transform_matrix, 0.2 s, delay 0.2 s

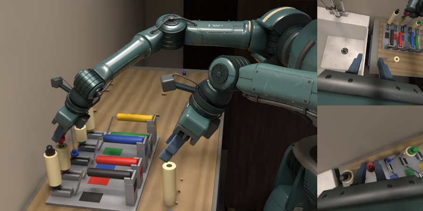R 691 -302 170, 41 -35 -84, -64 -77 0, 24. L 506 84 323, 44 -31 -84, -58 -82 0, 44. Base. Camera 758 752 807, -29 -83 -48, -94 34 -2
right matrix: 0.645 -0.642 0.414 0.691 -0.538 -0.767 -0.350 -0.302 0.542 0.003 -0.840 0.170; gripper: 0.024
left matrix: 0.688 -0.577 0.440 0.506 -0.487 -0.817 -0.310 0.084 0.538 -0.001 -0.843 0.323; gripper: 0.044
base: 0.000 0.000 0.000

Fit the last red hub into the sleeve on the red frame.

right matrix: 0.644 -0.642 0.415 0.691 -0.538 -0.766 -0.351 -0.302 0.544 0.002 -0.839 0.161; gripper: 0.000
